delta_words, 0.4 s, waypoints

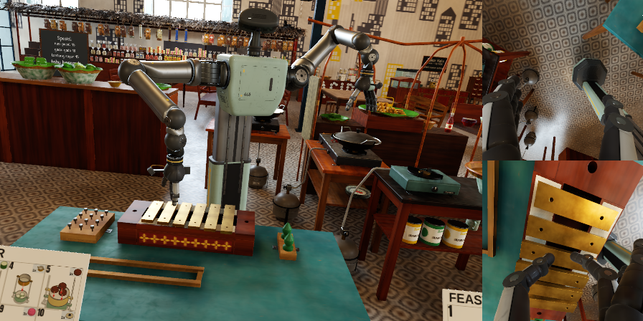R -208 556 1179, -1 100 5, -35 -5 94, 24, tips 0 -22 145, 23 103 129, 0 20 146, -23 98 133. L 591 212 1629, 0 100 0, -91 0 -42, 126, tips 0 76 145, 23 -74 147, 0 -74 147, -23 -74 147. Base. Camera 1517, 3 31 95, 100 -9 0

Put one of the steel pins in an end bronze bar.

R left 145 down 21 near 33 tipaway 1 ccw 12 tipleft 1 open 1t500500500i500500500m500500500r500504496 L right 0 B500500500
